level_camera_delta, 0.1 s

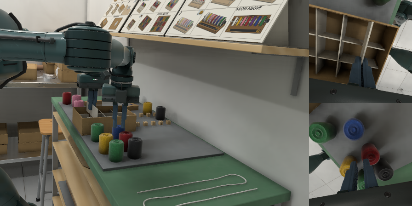R -87 273 863, 0 100 0, 99 0 12, 13. L -213 276 1059, -2 100 -1, -89 -2 -45, 1. Base. Camera 369, 2 22 97, 100 -9 0

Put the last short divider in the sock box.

R500500500500500500500 L499506500500500500499 B500500500
